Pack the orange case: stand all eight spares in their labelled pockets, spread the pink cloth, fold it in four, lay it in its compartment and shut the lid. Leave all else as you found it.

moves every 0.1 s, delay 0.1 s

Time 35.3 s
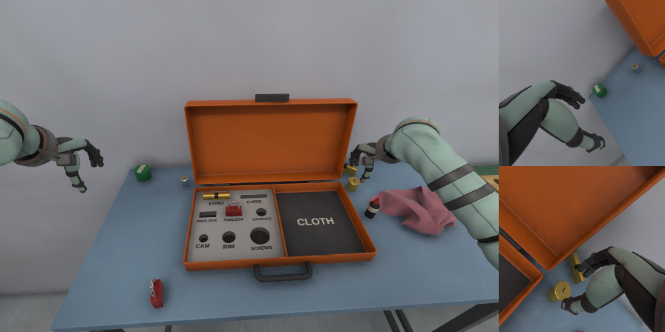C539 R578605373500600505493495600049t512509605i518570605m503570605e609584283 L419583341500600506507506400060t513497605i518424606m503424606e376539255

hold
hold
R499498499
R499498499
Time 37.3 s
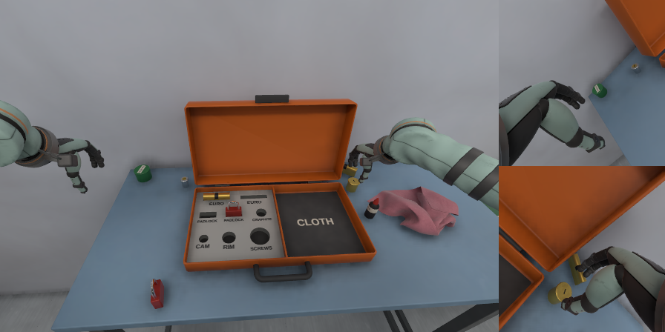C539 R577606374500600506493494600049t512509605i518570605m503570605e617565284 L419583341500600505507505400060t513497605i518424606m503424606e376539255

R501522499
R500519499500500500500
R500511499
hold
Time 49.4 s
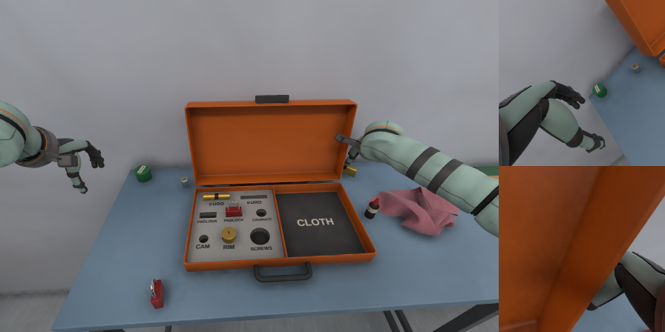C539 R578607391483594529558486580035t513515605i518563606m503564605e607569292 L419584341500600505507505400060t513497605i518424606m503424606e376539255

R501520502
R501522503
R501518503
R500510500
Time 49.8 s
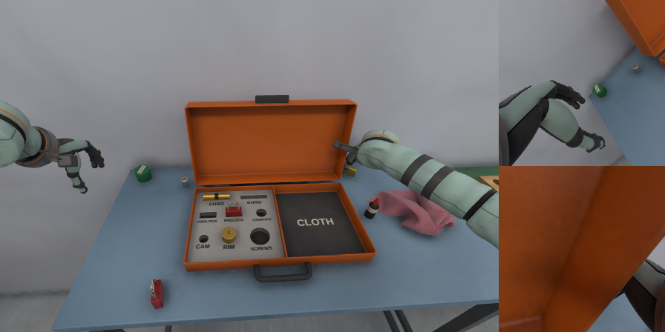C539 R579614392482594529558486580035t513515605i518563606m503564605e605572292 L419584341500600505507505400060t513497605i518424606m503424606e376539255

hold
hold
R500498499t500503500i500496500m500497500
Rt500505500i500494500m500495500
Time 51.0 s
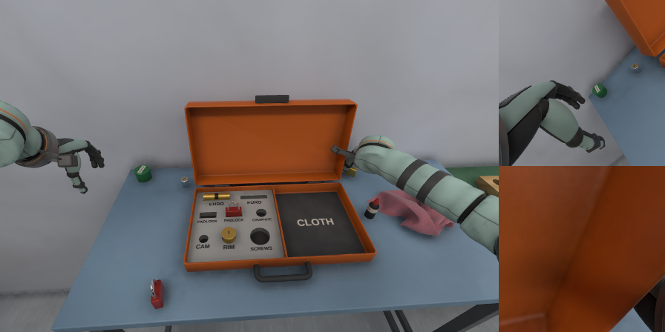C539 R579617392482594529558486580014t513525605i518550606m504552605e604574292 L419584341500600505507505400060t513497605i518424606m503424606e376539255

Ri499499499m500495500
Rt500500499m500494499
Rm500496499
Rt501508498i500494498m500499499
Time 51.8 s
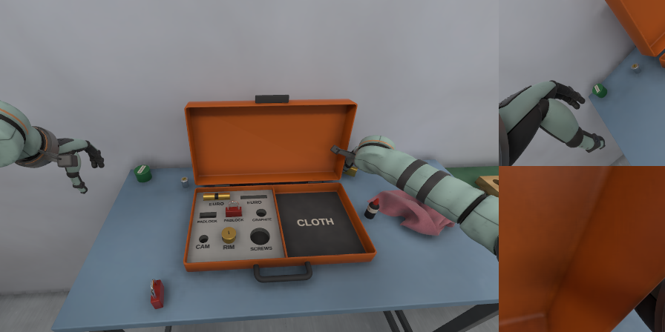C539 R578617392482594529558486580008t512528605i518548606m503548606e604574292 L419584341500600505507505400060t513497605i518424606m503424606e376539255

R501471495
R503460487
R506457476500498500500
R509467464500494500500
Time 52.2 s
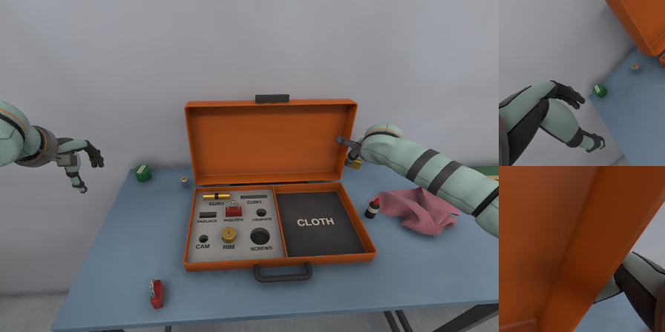C540 R579607390483594529558486580007t512528605i518548606m503547605e608568291 L419583341500600505507505400060t513497605i518424606m503424606e376539255

R511480455501491500500
R510490450501489500500
R504496450501489500500e529480462
R486498458501488500500
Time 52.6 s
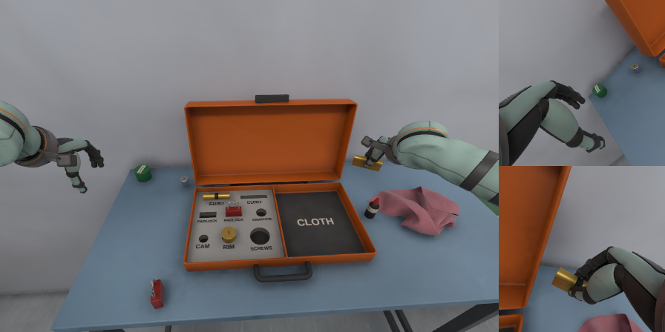C539 R583597372480594528548484586007t512528605i518548606m503547605e623560277 L419583341500600505507505400060t513497605i518424606m503424606e376539255

R467499470501487500500
R454499485501488500500
R449498496501489500500
R448498499501490500500
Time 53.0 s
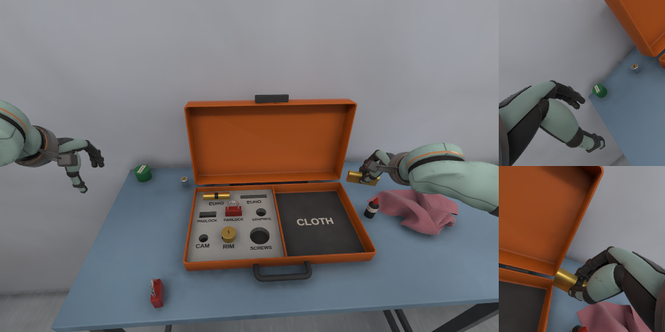C539 R571597359475593527532482593007t512528605i518548606m503547605e627558272 L419583342500600506507506400060t513497605i518424606m503424606e376539256

R448498500501491500500
R448498499502491499500
R448498499502490500500
R448497500501490500500e472510526
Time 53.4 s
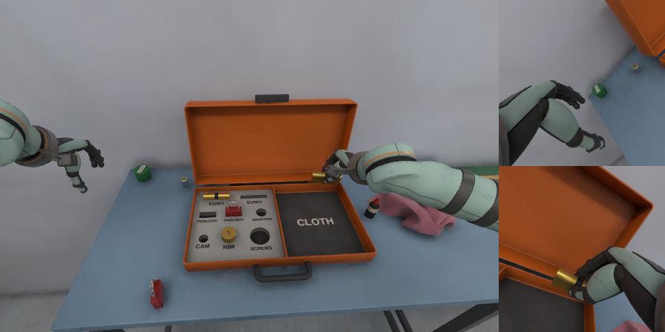C539 R548597359473593525518480596007t512528605i518548606m503547605e618565283 L419583341500600505507505400060t513497605i518424606m503424606e376539255

R449497500501491500500e470508525
R449498500502491500500e468509523
R450499500502491500500e467509520
R455504499502491500500e469510516
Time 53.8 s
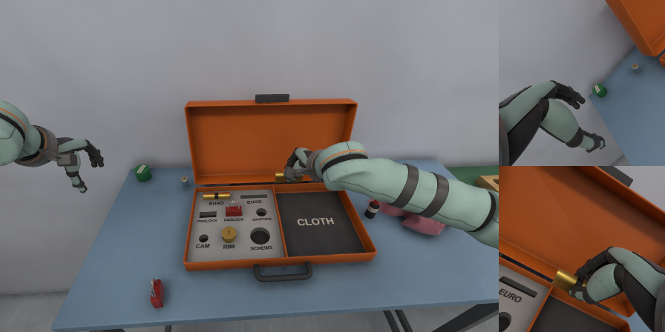C539 R525597359470593522504478597007t512528605i518548606m503547605e604569293 L419583341500600505507505400060t513497605i518424606m503424606e376539255

R463509499502492500500
R476515499501495501500
R487519499500498501500
R495521499
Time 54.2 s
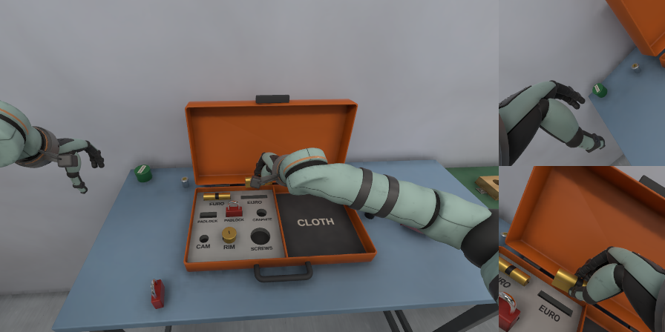C539 R509601359468592521494476597007t512528605i518548606m503547605e593574299 L419584341500600505507505400060t513497605i518424606m503424606e377539255

R499519499
R501511499
R501502498t504513496
hold
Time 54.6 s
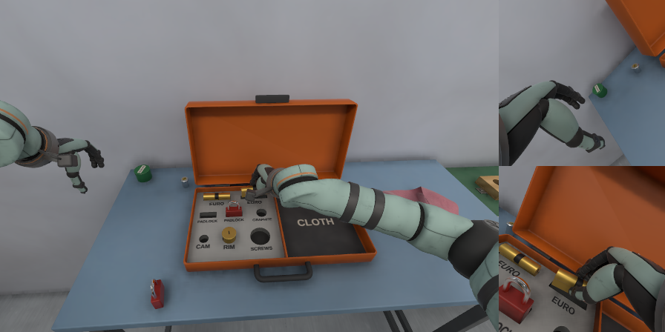C539 R506610360467592520493476597007t512528605i518548606m503547605e591579298 L419584341500600505507505400060t513497605i518424606m503424606e376539255

hold
R501498499
hold
R502498499
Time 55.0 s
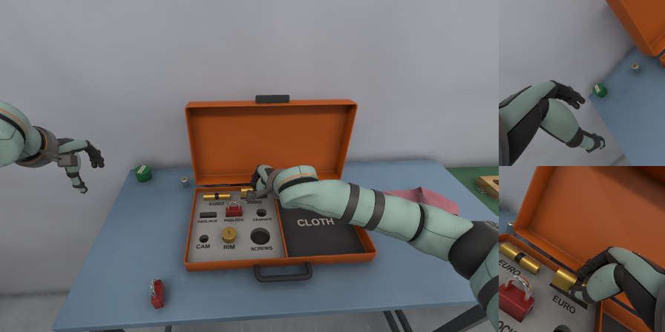C539 R507610359467592520493476597007t513527605i518548606m503547605e591580298 L419584341500600505507505400060t513497605i518424606m503424606e376539255

hold
hold
hold
R501501500500503501500
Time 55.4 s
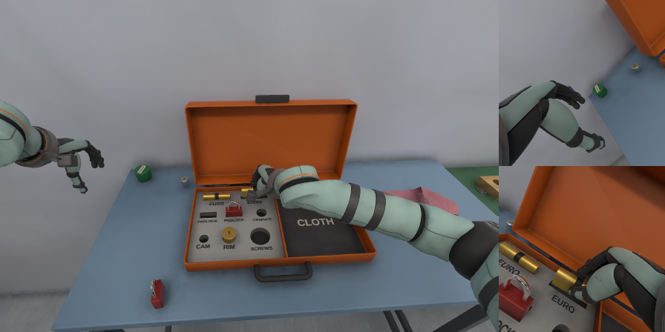C539 R507610359467592520493476597007t513527605i518548606m503547605e592580297 L419584341500600505507505400060t513497605i518424606m503424606e376539255

R500503500500505502500
R500501500500504502500t501513496
R501499500
R501500499
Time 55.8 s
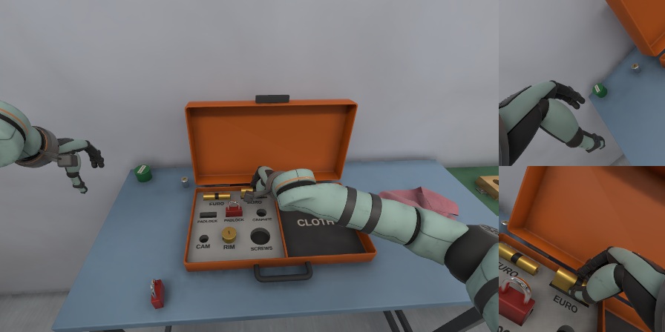C539 R507612360466592522499476597007t513528605i518548606m503547605e591581297 L419584341500600505507505400060t513497605i518424606m503424606e376539255

R501501499
R501501499
R501501499
R501502499
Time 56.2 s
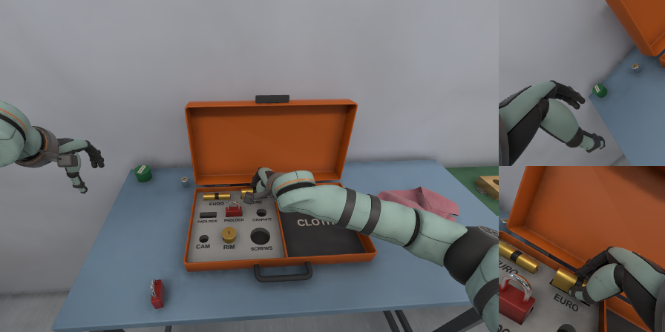C539 R507613360466592522499476597007t512528605i518548606m503547605e590582297 L419584341500600505507505400060t513497605i518424606m503424606e376539255

R501502498
R501501498
hold
hold
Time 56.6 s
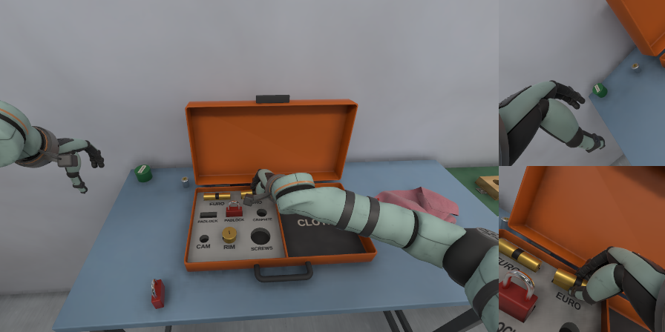C539 R507614360466592522499476597007t512528605i518548606m503547605e591583297 L419584341500600505507505400060t513497605i518424606m503424606e377539255

hold
R501498499
hold
R501498499500500501500
R501499499499500503500
R502500499499500505500
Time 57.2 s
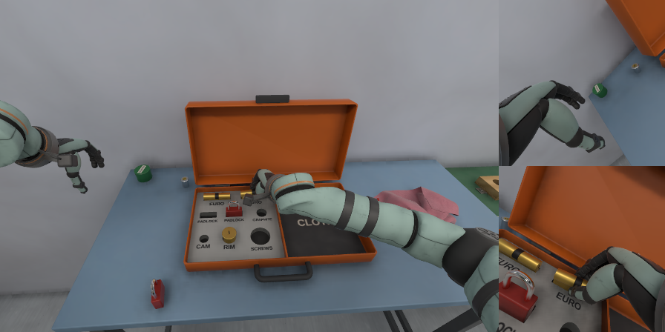C539 R506614360466591522499476597007t512528605i518548606m503547605e590583297 L419584341500600505507505400060t513497605i518424606m503424606e376539255

R503500499500500507500e506502497
hold
R502499499500500502500
hold
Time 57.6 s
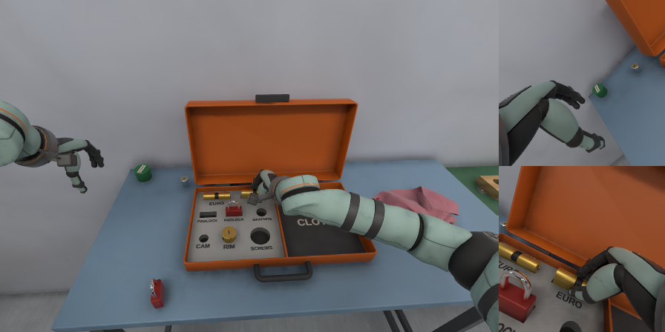C539 R507614360459589521500477597007t513528605i518548606m503547605e592583295 L419583341500600506507505400060t513497605i518424606m503424606e376539255

hold
R500499499501500500500t501510497i499492497m501497498
Rt500503499i500497499m500499499
R500499498502500500500t500499500i500501500m500501500
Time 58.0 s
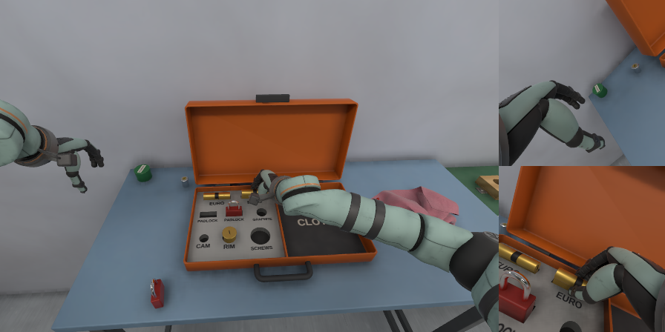C539 R507614360459588521500477597007t512528605i518548606m503547605e593584295 L419583341500600506507506400060t513497605i518424606m503424606e376539255

Rt500498500i500501500
R501499498502500500500t500498500i500501500m500502500
R501498498t500497500i500502500m500503500
R501497498t500493500i500506499m500507500
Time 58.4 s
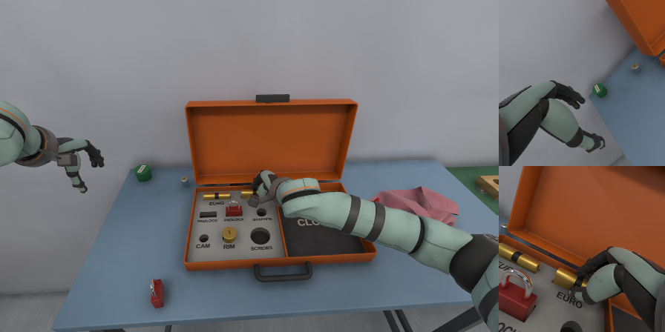C539 R507614360459588523500474597010t513527604i518550606m503548605e593584295 L419583341500600505507505400060t513497605i518424606m503424606e376539255

R501494499t500495500i500504499m500505500
R505483500498500499500t500491500i500507499m500510500
R513474499496499498500t500489500i499510500m500512500
R529478496496497495500t500490500i499512500m500512500
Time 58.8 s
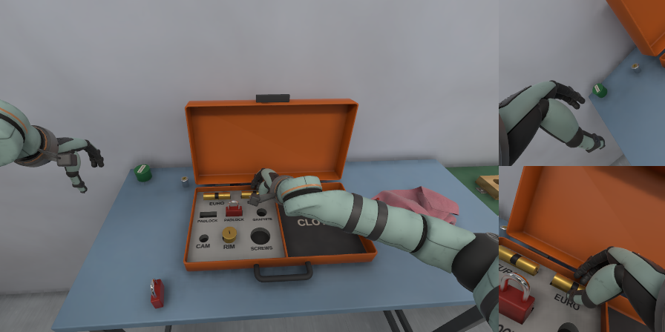C539 R508611360459588523500475597022t513521604i518555605m503555605e594582295 L419583341500600505507505400060t513497605i518424606m503424606e376539255

R544485493497495493500t500494500e534472489
R552490492498494491500t500498500i500504500e538471484
R553491491498494491500
R552491492498494491500
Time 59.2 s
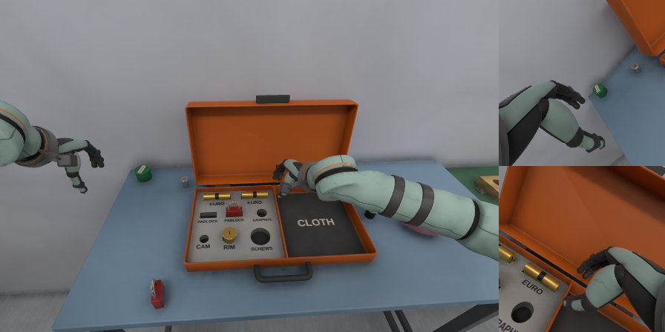C539 R525604358467593517492480598042t512512604i518567605m503567605e607571291 L419583341500600506507506400060t513497605i518424606m503424606e376539255

R552490492497495491500
R552491491497495491500
R552492492498494491500
R551491492498494490500
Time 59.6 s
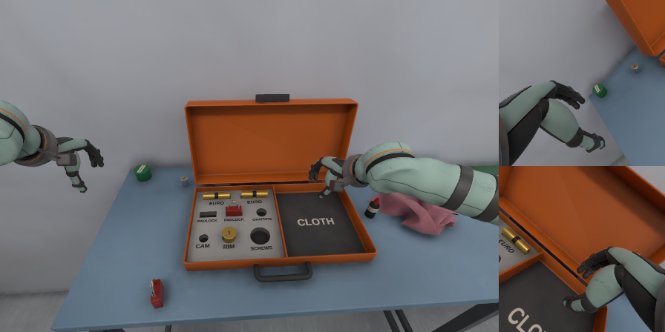C540 R548601354479597511481485597043t512512604i518567605m503567605e621559280 L419583341500600505507505400060t513497605i518424606m503424606e376539255

R551491492497495490500
R551492492497495491500
R548493492498495492500
R536503493499496493500
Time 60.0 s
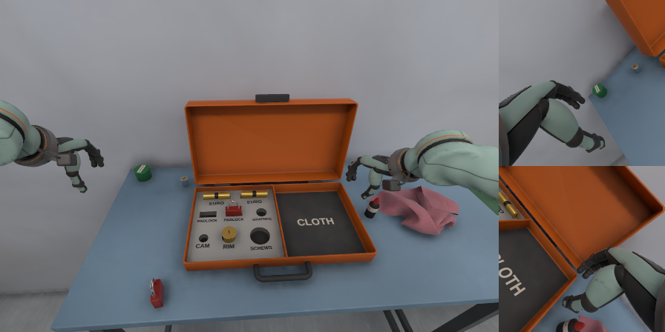C539 R571598351492599507471491595043t512512604i518567606m503567605e629549269 L419583341500600505507505400060t513497605i518424606m503424606e376539255

R521512496499497495500
R510510498
hold
hold
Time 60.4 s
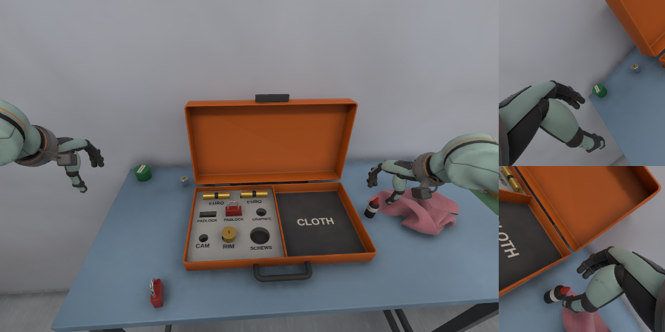C539 R582601349498600505466495594043t512512604i518567606m503567605e631547264 L419583341500600505507505400060t513497605i518424606m503424606e376539255

hold
hold
hold
R499499499
R498499499
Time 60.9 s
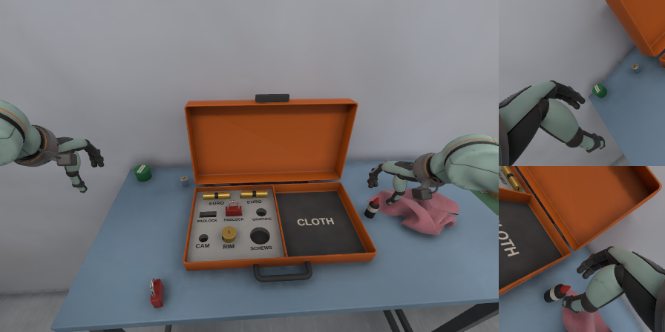C539 R582601349499600505467495594043t512512604i518567606m503567605e631547264 L419583341500600506507506400060t513497605i518424606m503424606e376539255

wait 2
R500498499
hold
R500503499
R500512499
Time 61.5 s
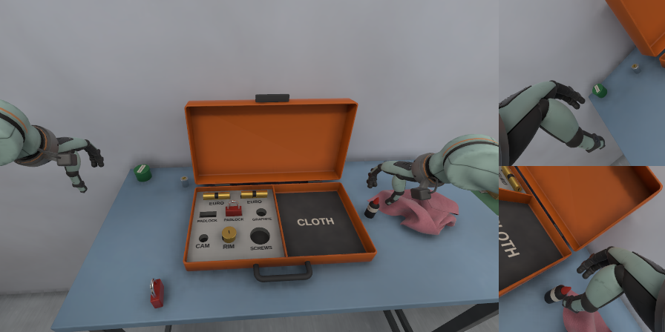C539 R582601349499600505467495594043t512512604i518567606m503567605e631547264 L419583341500600505507505400060t513497605i518424606m503424606e376539255

R500518499
R500519500
R500518499
R499515499
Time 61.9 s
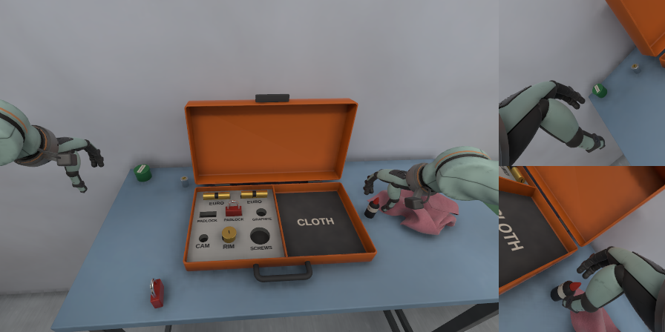C539 R582609350499600505467495594043t512512604i518567606m503567605e630550265 L419583341500600505507505400060t513497605i518424606m503424606e376539255

R499511499
hold
hold
hold
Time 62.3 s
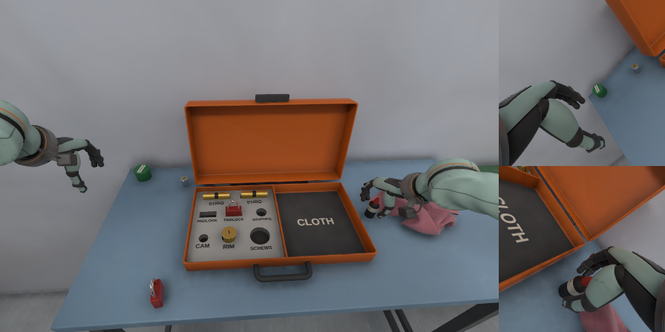C539 R582614350499600505467495594043t512512604i518567606m503567605e630553266 L419583341500600505507505400060t513497605i518424606m503424606e376539255

Rt500506500i500495500m500495500
hold
Rt500506500i500494500m500495500
Rt500505500i500494500m500495500
Rt500504500i500494500m500495500
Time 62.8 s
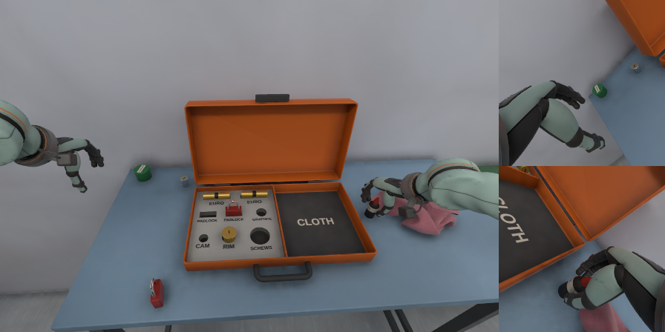C539 R582614350499600505467495594033t512517605i518562606m503562605e630553266 L419583341500600505507505400060t513497605i518424606m503424606e376539255

Rt500504500i500494500m500495500
Rt500504500i500494500m500495500
Rt500505500i500494500m500495500
Rt500500499i500498500m500495500
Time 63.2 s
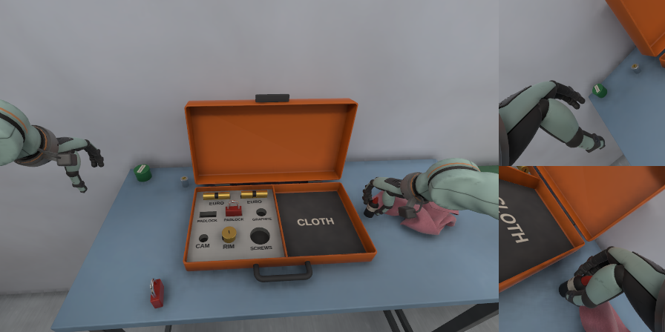C539 R582614350499600505467495594022t513521605i518555606m503557605e630553266 L419583341500600505507505400060t513497605i518424606m503424606e376539255

Rm500495500
Rm500495500
Rt501505500i500495499m500500499
Rt501511499i500493498m500500499
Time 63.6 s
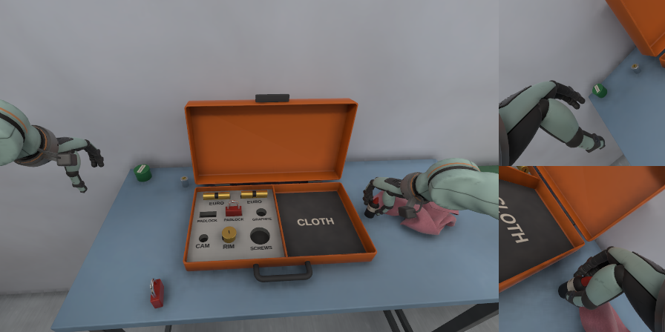C539 R582614350499600505467495594020t512520604i518554606m503552606e630553266 L419583341500600505507505400060t513497605i518424606m503424606e376539255

Rt501512498i500493498
R500491499i499493498m500498499
R499478499m500497499
R491469498i499492498
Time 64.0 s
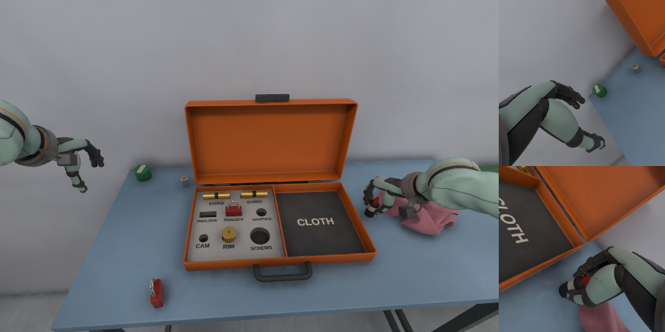C539 R582612350499600505467495594018t513522605i518553606m503553605e630552266 L419583341500600505507505400060t513497605i518424606m503424606e376539255

R477465498
R464471498e491495517
R454485498
R450495498t501511497i500491497m501497499
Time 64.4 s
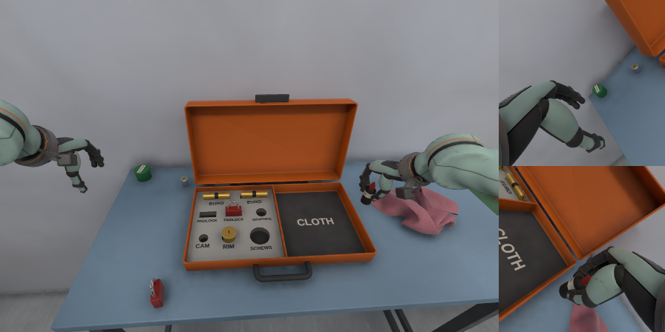C539 R572600349499600505467495594018t513522605i518552606m503552605e628548269 L419583341500600506507506400060t513497605i518424606m503424606e376539255

R449499498t501513497i500490497m501496499
R449498497
R449498497
R448498497
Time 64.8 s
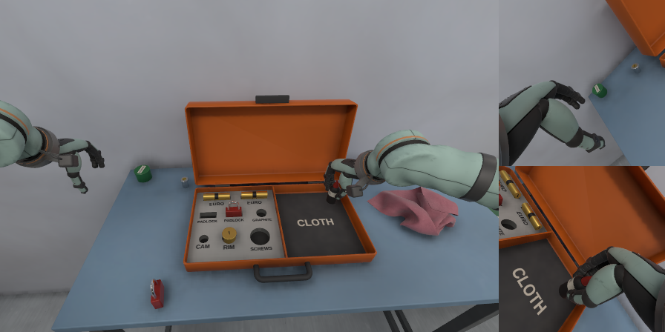C539 R550599349499600505467495594017t512522605i519552606m504552605e620554282 L419584342500600505507505400060t513497605i518424606m503424606e376539255

R448498497
R449499498
R450499498
R455502497
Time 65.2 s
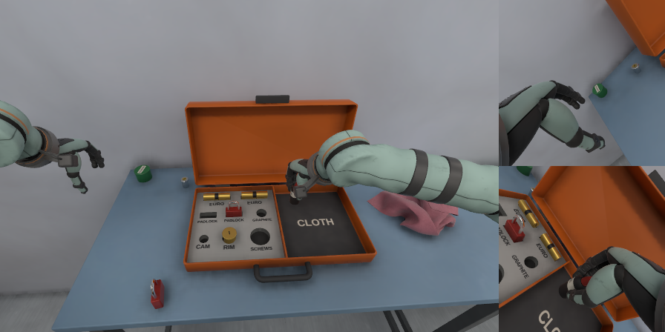C539 R527599348499600505467495594017t512522605i519552606m504552605e605558295 L419584341500600505507505400060t513497605i518424606m503424606e376539255

R464508497
R477514498
R490518499t502511497i498492497
R498515499t502510498i498493498m500497499
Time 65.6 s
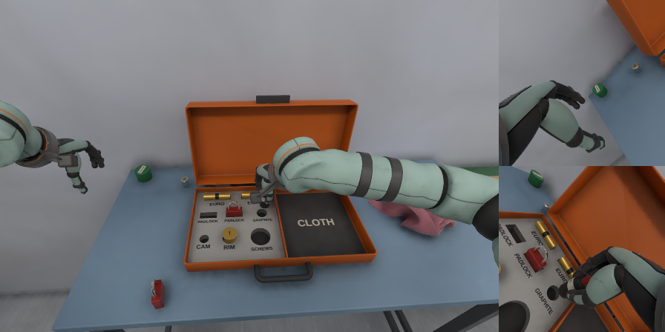C539 R511603347499600505467495594017t512522605i519552606m504552605e592562302 L419584341500600505507505400060t513497605i518424606m503424606e377539255

hold
R501500498
hold
hold
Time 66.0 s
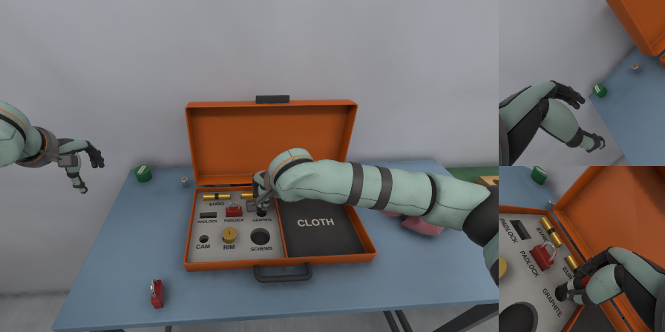C539 R510608347499600505467495594018t513522605i517552606m503552605e591565302 L419584341500600505507505400060t513497605i518424606m503424606e376539255

hold
hold
R502498500
hold
hold
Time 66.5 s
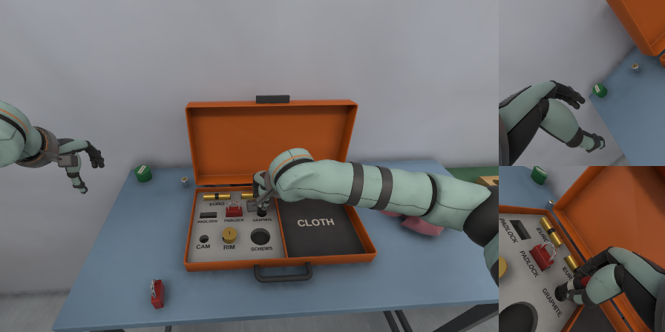C539 R511607347499600505467495594018t513522605i517552606m503552605e591565302 L419584341500600505507505400060t513497605i518424606m503424606e376539255

hold
R501500498499500502500
R502501497499500503500
hold
R501499498
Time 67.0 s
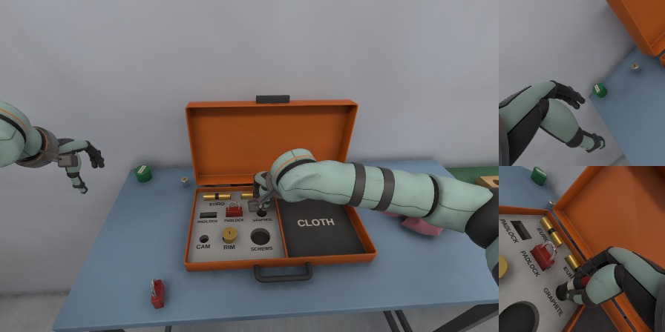C539 R511608347496600504467495594018t513522605i517552606m503552605e592565301 L419584341500600505507505400060t513497605i518424606m503424606e376539255

R501500499
R500502499
R500502499
R501502499
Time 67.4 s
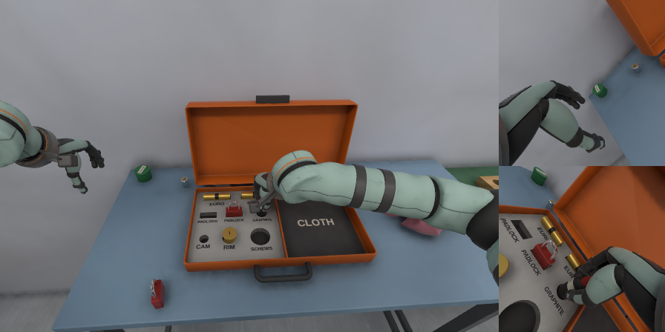C539 R511609347496600504467495594018t513522605i517552606m503552605e592566301 L419584341500600505507505400060t513497605i518424606m503424606e376539255

R501502499
R501502499t500510497i500492497m500498499
R501504499
R501506499
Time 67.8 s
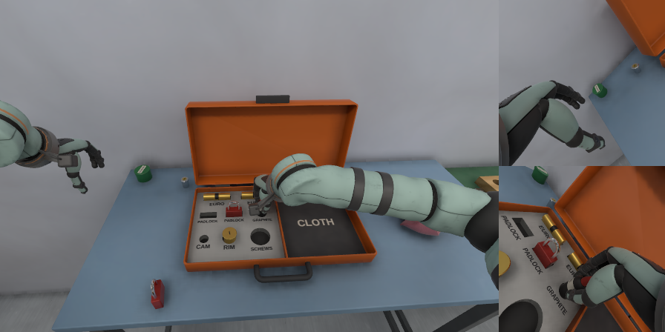C539 R511610347496600504467495594018t513522605i517552606m503552605e592567301 L419584341500600505507505400060t513497605i518424606m503424606e376539255

hold
R500500498
hold
hold
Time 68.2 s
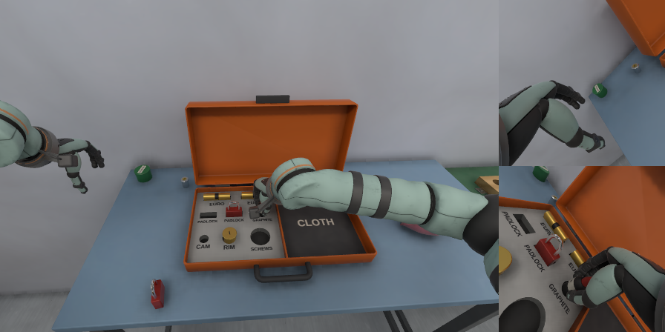C539 R511612347496600504467495594018t512522604i518552606m503552605e592568301 L419584341500600505507505400060t513497605i518424606m503424606e376539255

Rt501507499i500495499
Rt500503500i500498500m500499500
Rt500499500i500501500m500501500
Rt500499500i500501500m500502500
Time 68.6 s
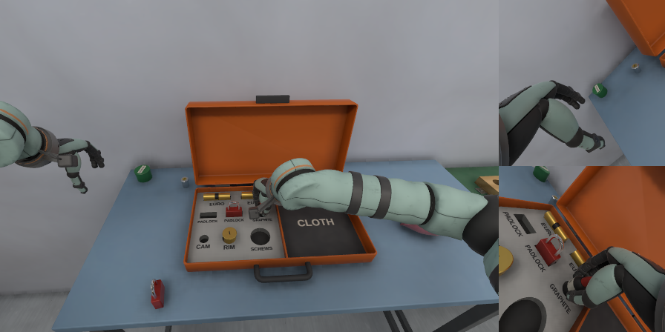C539 R511612347496600504467495594019t512521605i518552606m503552605e592568301 L419584341500600505507505400060t513497605i518424606m503424606e376539255

Rt500498500i500502500m500502500
Rt500498500i500502500m500503500
Rt500495500i500507500m500507500
Rt501496500i500508500m500507500
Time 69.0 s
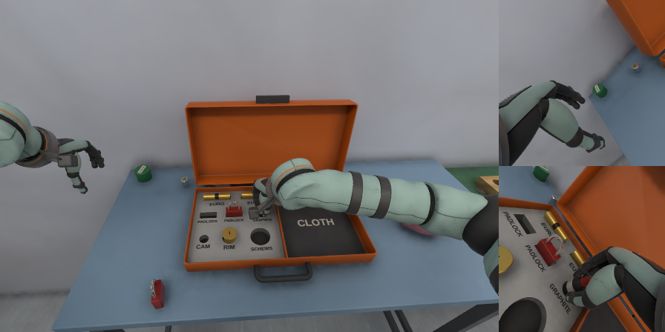C539 R511612347496600504467495594024t512519605i518555606m503555605e592568301 L419584341500600505507505400060t513497605i518424606m503424606e376539255

Rt501499500
Ri499503499
hold
hold
R501496499
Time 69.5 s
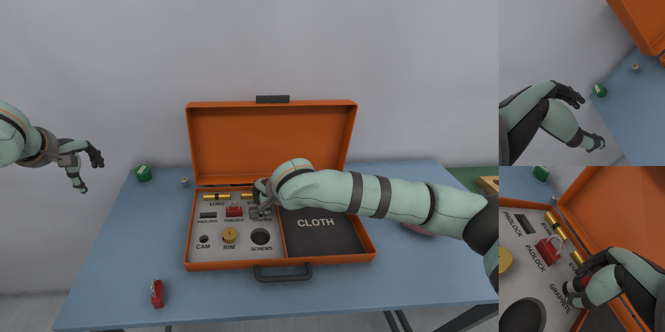C539 R511612347496600504467495594032t512517605i518562605m503562605e592568301 L419584341500600505507505400060t513497605i518424606m503424606e376539255

R501485499
R501472499
R501463497e501476504
R501462493500499500500t500499500i500501500m500501500
